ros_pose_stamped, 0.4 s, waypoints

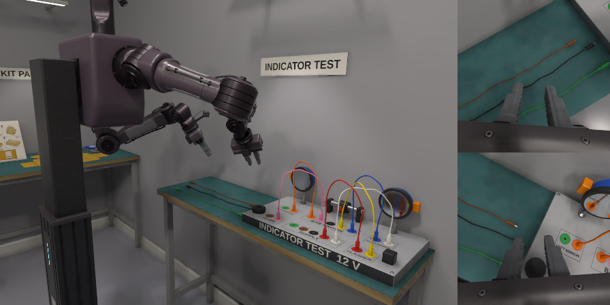R 517 -249 1025, 59 12 -80, 47 -85 22, 26. L 483 -8 1030, 52 -22 -82, -56 -82 -13, 28. Base. Camera -393 -1064 1316, 67 71 -21, 73 -69 1
right_pose: {position: {x: 0.5173, y: -0.2491, z: 1.0254}, orientation: {x: 0.910, y: 0.269, z: 0.316, w: 0.027}}
right_gripper: {position: 0.0256}
left_pose: {position: {x: 0.4832, y: -0.0084, z: 1.0301}, orientation: {x: 0.906, y: -0.300, z: 0.298, w: 0.025}}
left_gripper: {position: 0.0276}
base: {forward: 0.0000, left: 0.0000, turn_left: 0.000}

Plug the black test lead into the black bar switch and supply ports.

right_pose: {position: {x: 0.5153, y: -0.2511, z: 0.9705}, orientation: {x: 0.836, y: 0.437, z: 0.290, w: 0.161}}
right_gripper: {position: 0.0286}
left_pose: {position: {x: 0.5039, y: 0.0681, z: 0.9737}, orientation: {x: 0.860, y: -0.434, z: 0.260, w: -0.072}}
